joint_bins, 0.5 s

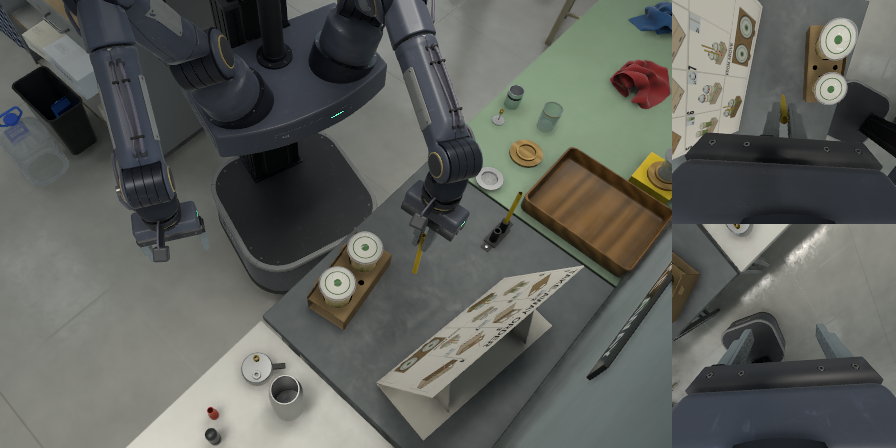R joints 25 14 -2 104 -22 54 1, 384 -411 899, 0 0 -100, -26 -97 0, 90. L joints -35 60 -33 60 20 64 -62, 605 1 906, 7 -18 -98, -94 -35 0, 10. Torso joints 461. Base. Camera 981 -415 1911, -43 25 -87, 50 87 1

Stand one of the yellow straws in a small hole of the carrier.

128 128 128 128 128 129 128 210 104 139 144 130 123 124 122 21 127 128 128 128
